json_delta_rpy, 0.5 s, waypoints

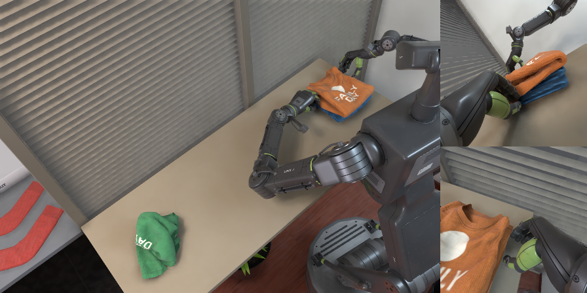R 532 -231 44, -10 41 -91, 98 17 -4, 42, tips 15 19 124, 20 76 125, 3 75 125, -13 75 121, -28 77 109. L 474 -21 37, 13 -65 -75, -22 72 -66, 4, tips 15 -36 124, 21 -55 124, 4 -55 124, -12 -58 121, -28 -61 109. Base. Camera -395 748 1290, 57 -22 -79, -49 -87 -12

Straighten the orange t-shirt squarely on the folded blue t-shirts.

{"right": {"position": {"x": -2.3, "y": 10.6, "z": -1.0}, "rotation": {"roll": 0.3, "pitch": 0.2, "yaw": 0.4}, "thumb": {"thumb_x": 0.2, "thumb_y": 0.3, "thumb_z": 0.0}, "index": {"index_x": 1.4, "index_y": -2.2, "index_z": 1.0}, "middle": {"middle_x": 0.1, "middle_y": -0.8, "middle_z": -0.1}, "ring": {"ring_x": 0.1, "ring_y": 0.2, "ring_z": 0.0}, "little": {"little_x": 0.0, "little_y": 0.2, "little_z": 0.0}}, "left": {"position": {"x": 0.2, "y": -1.6, "z": 0.1}, "rotation": {"roll": -0.1, "pitch": 0.0, "yaw": 0.0}, "grip": 0.10, "thumb": {"thumb_x": -0.1, "thumb_y": 0.2, "thumb_z": 0.5}, "index": {"index_x": -0.1, "index_y": -5.1, "index_z": 0.8}, "middle": {"middle_x": 0.2, "middle_y": -5.5, "middle_z": 2.7}, "ring": {"ring_x": 0.0, "ring_y": -0.2, "ring_z": 0.1}, "little": {"little_x": 0.1, "little_y": 0.0, "little_z": 0.0}}, "base": {"forward": -0.1, "left": 0.1, "turn_left": 0.0}}
